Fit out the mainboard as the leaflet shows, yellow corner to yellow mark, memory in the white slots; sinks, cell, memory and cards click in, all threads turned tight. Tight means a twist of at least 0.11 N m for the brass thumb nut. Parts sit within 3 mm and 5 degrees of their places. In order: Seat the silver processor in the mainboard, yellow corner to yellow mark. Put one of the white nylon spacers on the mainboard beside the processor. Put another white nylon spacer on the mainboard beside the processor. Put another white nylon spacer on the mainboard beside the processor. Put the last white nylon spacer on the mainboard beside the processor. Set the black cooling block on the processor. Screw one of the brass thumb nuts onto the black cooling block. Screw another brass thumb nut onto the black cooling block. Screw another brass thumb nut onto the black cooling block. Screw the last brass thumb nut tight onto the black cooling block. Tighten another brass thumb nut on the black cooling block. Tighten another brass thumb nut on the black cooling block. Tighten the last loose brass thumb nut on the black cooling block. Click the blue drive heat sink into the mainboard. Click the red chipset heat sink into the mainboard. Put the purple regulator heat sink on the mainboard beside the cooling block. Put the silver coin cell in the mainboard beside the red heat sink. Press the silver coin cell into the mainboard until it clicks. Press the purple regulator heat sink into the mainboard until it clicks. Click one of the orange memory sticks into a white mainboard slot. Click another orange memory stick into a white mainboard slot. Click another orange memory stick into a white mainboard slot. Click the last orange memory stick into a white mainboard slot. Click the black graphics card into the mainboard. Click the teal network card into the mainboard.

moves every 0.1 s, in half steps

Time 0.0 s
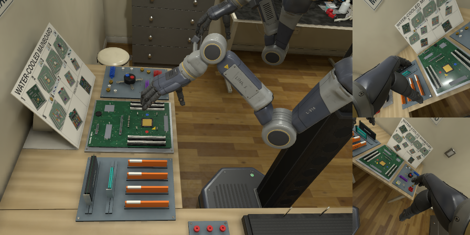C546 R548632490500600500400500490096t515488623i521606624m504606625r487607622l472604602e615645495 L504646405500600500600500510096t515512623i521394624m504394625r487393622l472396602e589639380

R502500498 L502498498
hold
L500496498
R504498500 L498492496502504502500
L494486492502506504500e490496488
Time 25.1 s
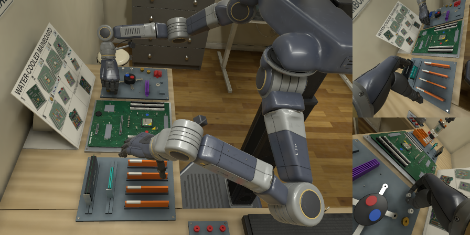C546 R451703478500600500525500403002t515535625i516560626m506543574r490540566l478539560e515647519 L496659357500600500576500435096t515512623i521394624m504394625r487393622l472396602e582638322

Rt500501499i500498499
Rt501505498i501494498m500500499r500500499l501500499
Rt501507497i501492497m500500497r500500497l501500497
hold
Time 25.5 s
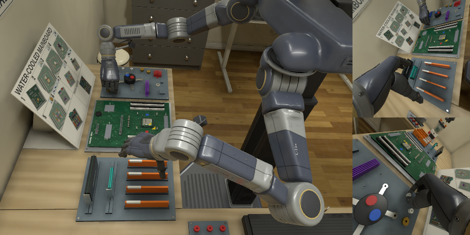C546 R451703478500600500525500403000t515536624i516559625m506544572r490540564l479539558e515647519 L496659357500600500576500435096t515512623i521394624m504394625r487393622l472396602e582638322

Rm500500497r500500497l501500497
Rm500500497r500500497
Rm500500497r500500497l500500498
hold
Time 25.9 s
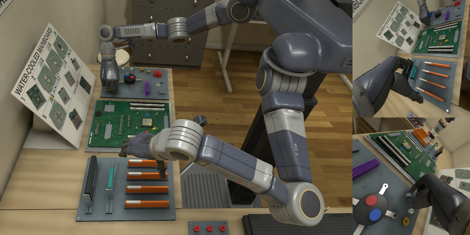C546 R451703478500600500525500403000t515536624i516559625m507544569r490540561l479539555e515647519 L496659357500600500576500435096t515512623i521394624m504394625r487393622l472396602e582638322

R502492502m500500497r500501497l500501498e498494506
R502480502e500492508
R502464500t501505499i501496499m500500497e498490508
R502450500t500504499m500500499r499501500e496488510
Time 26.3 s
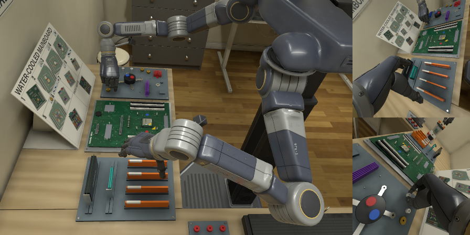C546 R451697478500600500525500403001t515536624i516559625m507544566r491541559l479540553e515645520 L496659357500600500576500435096t515512623i521394624m504394625r487393622l472396602e582638322

R510450488m500500501r499501501l500500501e498492508
R521462465498498500500i500496499
R536478439498494500500t501504499r500500501
R546490419500492500500
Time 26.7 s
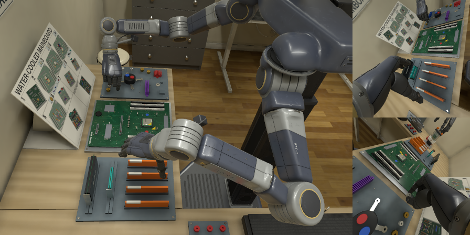C546 R456690468499600500528500404001t515536624i516559625m507544567r490541560l478540554e516646521 L496659357500600500576500435096t515512623i521394624m504394625r487393622l472396602e583638322

R551496408500492498500
R553498406500492498500
R553498406500492500500e499512472
R553496406500492500500e495508472
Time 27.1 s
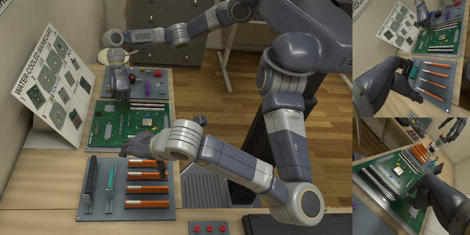C546 R468690447500600500534500406001t515536624i516559625m507544567r490541560l479540554e517651515 L496659357500600500576500435096t515512623i521394624m504394625r487393622l472396602e583638322

R553496406498492500500e493508466
R553498406498490500500
R550500416500492500500
R540506431500494500500
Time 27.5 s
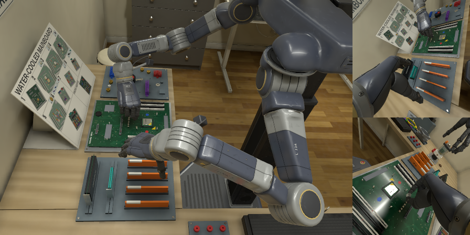C546 R478690428500600501540501408001t515536624i516559625m507544567r490541560l479540554e515652507 L496659357500600500576500435096t515512623i521394624m504394625r487393622l472396602e582638322

R527512455498496500500
R514516484
R504512500
hold
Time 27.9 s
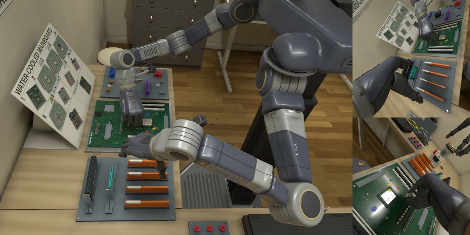C546 R481693424500600500541500409001t515536624i516559625m507544567r490541560l479540554e516653503 L496659357500600500576500435096t515512623i521394624m504394625r487393622l472396602e582638322

hold
hold
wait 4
R502506500
R502512500
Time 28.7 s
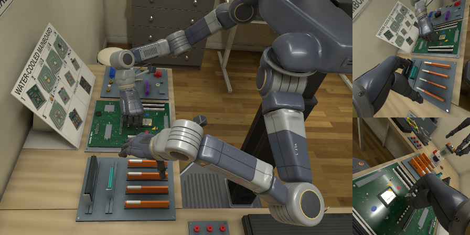C546 R481694423500600500541500409001t515536624i516559625m507544567r490541560l479540554e516654503 L496659357500600500576500435096t515512623i521394624m504394625r487393622l472396602e582638322

R502516502
R502518502
R502522502
R502524502
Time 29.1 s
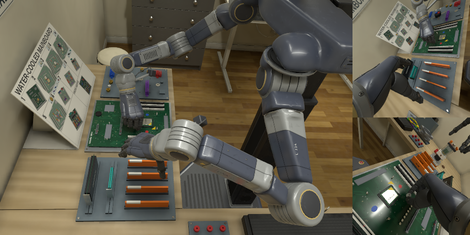C546 R481698423500600500541500409001t515536624i516559625m507544567r490541560l479540554e517655503 L496659357500600500576500435096t515512623i521394624m504394625r487393622l472396602e582638322

R502516502
hold
hold
Rt501502500i500498500
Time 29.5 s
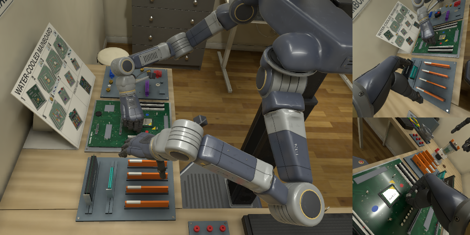C546 R481700423500600500541500409001t515536624i516559625m507544567r490541560l479540554e517655503 L496659357500600500576500435096t515512623i521394624m504394625r487393622l472396602e582638322

Rt500501500i500499500
Rt500499500i500502500
Rt500497500i500503500
Rt500496500i499505500
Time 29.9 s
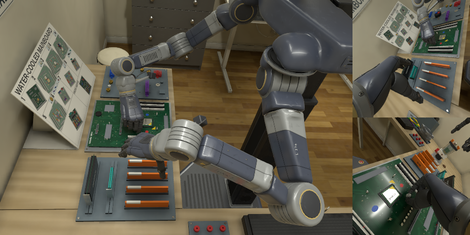C546 R481700423500600500541500409003t515534624i516560625m507544567r490541560l479540554e517655503 L496659357500600500576500435096t515512623i521394624m504394625r487393622l472396602e582638322

Rt500494500i499506500m500500502r500500502l500500501
Rt500493500i499506500l500499502
Rt500494500i499506500m500500502r500500502l501498503
Rt500495500m500500502r500500502l501499503
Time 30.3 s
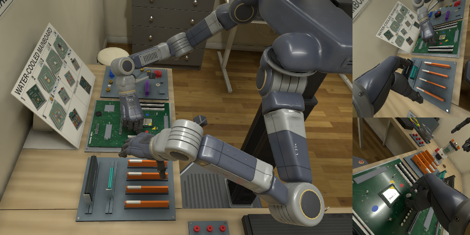C546 R481700423500600500541500409013t515527624i515566625m507544570r490541562l479539557e517655503 L496659357500600500576500435096t515512623i521394624m504394625r487393622l472396602e582638322

Rt500497500m499500502r500500502
R502492502t500499500i500500501m499500504r500499503l500501502
R502482502t500505499i501497499
R500468504t500509498i501493498m500500499r500500498l500501498
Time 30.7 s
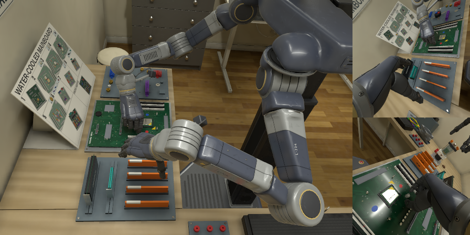C546 R481697423500600500541500409011t515529624i515566625m506544573r490540565l479539559e517655503 L496659357500600500576500435096t515512623i521394624m504394625r487393622l472396602e582638322

R500456508m500500497r500500497e484484508
R495460526500502500500t500498501i500501501m500500501r500500501l500500501
R486476558500506500500t500500501i500499500m500500501r500500501l500499501
R478490583500508500500t500502500i500497500m500500498r500501498l500500498
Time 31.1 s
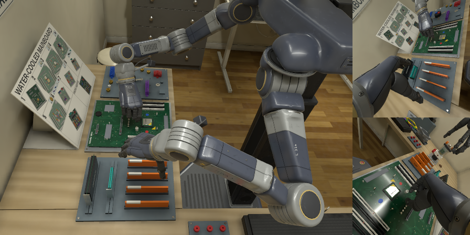C546 R478691432500600500538500408007t515532624i516563624m506544572r490540564l478539558e517654508 L496659357500600500576500435096t515512623i521394624m504394625r487393622l472396602e582638322

R475496595500510500500t500497501i499501501m500500502r500500502l500500501
R475498599500510500500i499503501m500500502r500500502
R475498599500510500500l500500502e519498543
R475500597500510500500m500500501r500500501l501500501e517494542
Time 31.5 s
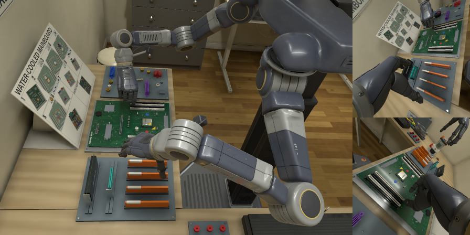C546 R472690453500600499531500405011t515529625i515565625m506544573r490540565l478539559e522655518 L496659357500600500576500435096t515512623i521394624m504394625r487393622l472396602e582638322

R475500599502510500500m500500501e515492538
R475500599502510500500
R473498599500510500500
R473498597500510500500
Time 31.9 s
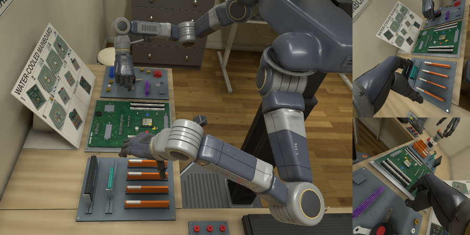C546 R466690475500600499523500403011t515528625i515565625m506543574r490540566l479539560e526654525 L496659357500600500576500435096t515512623i521394624m504394625r487393622l472396602e583638322

R475500597500510500500
R475500597500510500500
R475498599502510500500e495474530
R475498599502510500500e491470530
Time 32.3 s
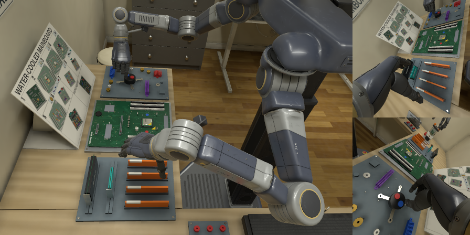C546 R460690497500600500515500401011t515528625i515565625m506543574r490540566l479539560e527650532 L496659357500600500576500435096t515512623i521394624m504394625r487393622l472396602e583638322

R475498599500510500500e487468524
R475500595500510500500
R477502589502510500500
R482510569502506500500
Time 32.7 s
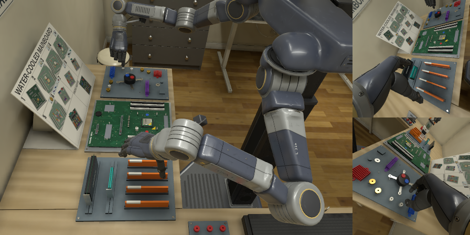C546 R454691517501600499508499400011t515528625i515565625m506543574r490540566l479539560e524643536 L496659357500600500576500435096t515512623i521394624m504394625r487393622l472396602e583638322

R491524538
R498530514
R500526504
R502516500
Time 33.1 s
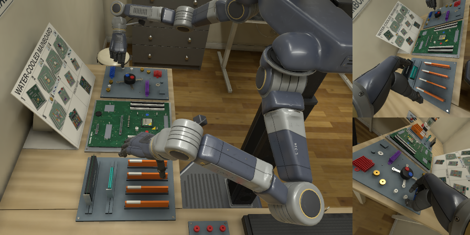C546 R454697520501600500508500400011t515528625i515565625m506543574r490540566l479539560e522641535 L496659357500600500576500435096t515512623i521394624m504394625r487393622l472396602e583638322

R502506498500502502500
R502500500
R502498500500500500500
hold
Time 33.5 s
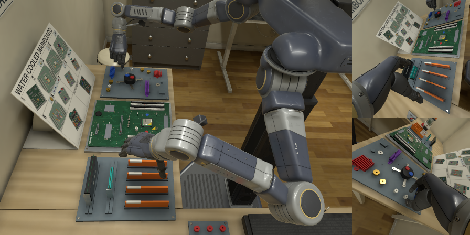C546 R454697520500600500507500400011t515528625i515565625m506543574r490540566l479539560e522642535 L496659357500600500576500435096t515512623i521394624m504394625r487393622l472396602e583638322

hold
hold
hold
R502510500
R502522500500500502500
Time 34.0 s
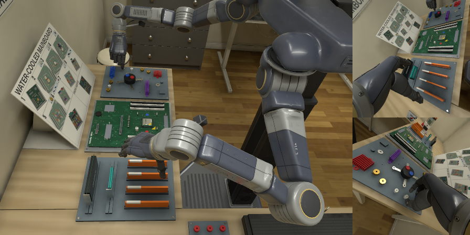C546 R453699520500600500507500400011t515528625i515565625m506543574r490540566l479539560e522642535 L496659357500600500576500435096t515512623i521394624m504394625r487393622l472396602e583638322

R502526498
R502520500
R502510500
hold
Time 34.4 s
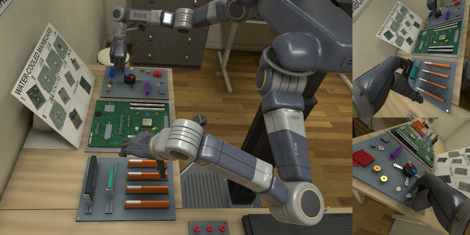C546 R453703520500600500507500400011t515528625i515565625m506543574r490540566l479539560e522643534 L496659357500600500576500435096t515512623i521394624m504394625r487393622l472396602e583638322

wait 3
Rt500506500i500495500
hold
Rt500506500i500495500
Rt500506500i501495500
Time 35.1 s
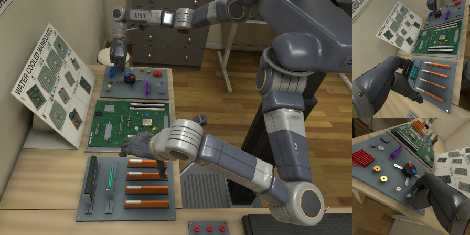C546 R453703520500600500507500400004t515534625i515561626m506543574r490540566l479539560e522643534 L496659357500600500576500435096t515512623i521394624m504394625r487393622l472396602e583638322

Rt500505500i501495500
Rt500502499i500498499
Rt501506498i501495498m500500499r500500499l500500499
Rt501508497i501493497m500500497r500500497l500500497
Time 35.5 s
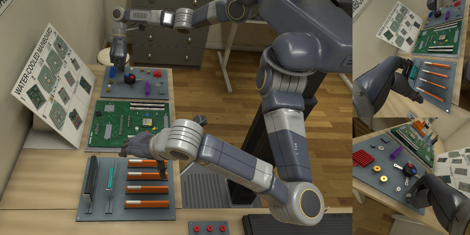C546 R453703520500600500507500400001t515535625i516559625m506544574r490540566l479539559e522643534 L496659357500600500576500435096t515512623i521394624m504394625r487393622l472396602e583638322

hold
Ri501493498m500500497r500500497l501500497
Rm500500497r500500497
Rm500500497r500500497l500500498
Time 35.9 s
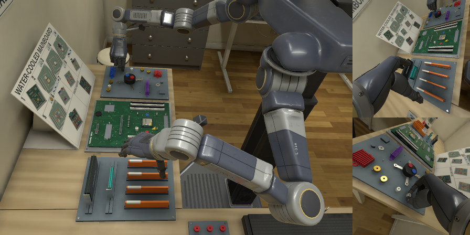C546 R453703520500600500507500400000t515536624i516559625m506544570r490540562l479539556e522643534 L496659357500600500576500435096t515512623i521394624m504394625r487393622l472396602e583638322

Rm500500497r500500497l500500498
R502492500
R502480500m500500497r500501498l500501498
R502466502
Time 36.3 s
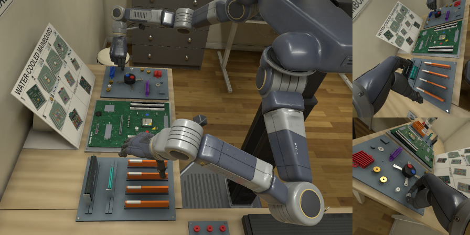C546 R453701520500600500508500400000t515536624i516559625m506544567r491540559l479540553e522643534 L496659357500600500576500435096t515512623i521394624m504394625r487393622l472396602e583638322

R502454500
R508452488m500501499r499501499l500501499e506494514
R513460468500496500500
R522474443500492500500
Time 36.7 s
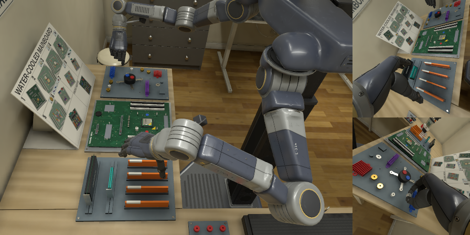C546 R454691517499600500509500400000t515536624i516559625m507545565r490542558l478541552e524642536 L496659357500600500576500435096t515512623i521394624m504394625r487393622l472396602e583638322

R530488419500490500500
R533496405500488498500
R535498401500486498500
R535498403498486500500e505522480
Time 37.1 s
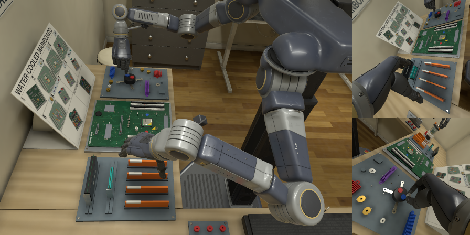C546 R461690497500600501518501402000t515536624i516559625m507545565r490542558l478541552e527649532 L496659357500600500576500435096t515512623i521394624m504394625r487393622l472396602e582638322

R535498403498488500500e503518480
R535498403500488500500
R535498403500488500500
R535498403498488500500
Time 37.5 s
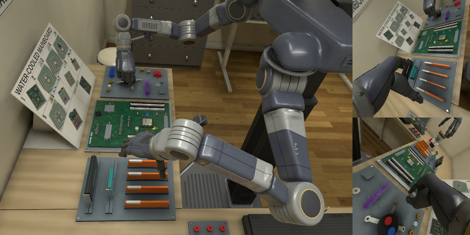C546 R468690475500600501527501404000t515536624i516559625m507545565r490542558l478541552e527653527 L496659357500600500576500435096t515512623i521394624m504394625r487393622l472396602e582638322

R535498403498486500500
R535498405500486500500e481504469
R535498405500488500500e477500467
R531500413498490500500e481500465
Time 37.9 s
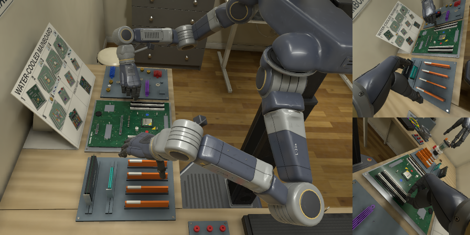C546 R476689454500600501537501407000t515536624i516559625m507545565r490542558l478541552e523655519 L496659357500600500576500435096t515512623i521394624m504394625r487393622l472396602e582638322

R526506429498492500500e485502468
R517514455498494500500
R508516484
R504512500
